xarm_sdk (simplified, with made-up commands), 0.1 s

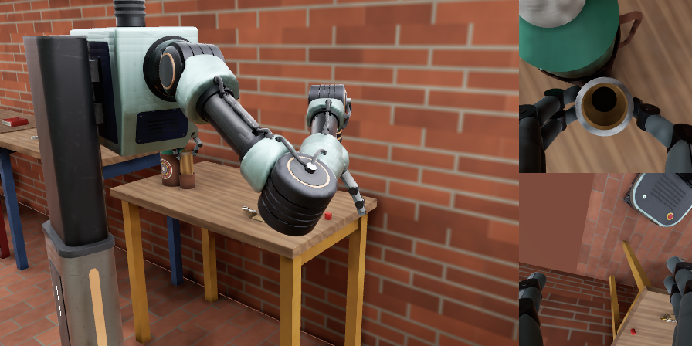R 352 -305 254, 11 8 -99, -56 83 0, 126, tips 0 -75 146, 12 74 147, -12 74 147. L 505 706 146, 11 40 -91, 96 -26 0, 47, tips 0 32 145, 12 -32 146, -12 -32 146. Base. Camera -331 -1027 623, 55 79 -28, 82 -57 -1
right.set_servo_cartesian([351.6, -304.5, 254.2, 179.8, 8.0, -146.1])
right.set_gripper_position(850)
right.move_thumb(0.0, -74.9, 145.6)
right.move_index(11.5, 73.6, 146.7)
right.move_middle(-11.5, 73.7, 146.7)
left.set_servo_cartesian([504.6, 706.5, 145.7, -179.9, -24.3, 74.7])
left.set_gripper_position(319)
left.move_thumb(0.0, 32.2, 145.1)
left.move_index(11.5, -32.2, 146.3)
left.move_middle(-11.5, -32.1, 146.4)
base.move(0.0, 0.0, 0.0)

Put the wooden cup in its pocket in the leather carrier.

right.set_servo_cartesian([351.5, -304.4, 254.3, 179.8, 8.0, -146.1])
left.set_servo_cartesian([504.8, 706.5, 121.4, -179.9, -24.5, 74.7])
left.set_gripper_position(218)
left.move_thumb(0.0, 19.5, 142.2)
left.move_index(11.5, -20.9, 144.4)
left.move_middle(-11.5, -21.6, 144.5)
base.move(0.0, 0.1, 0.0)
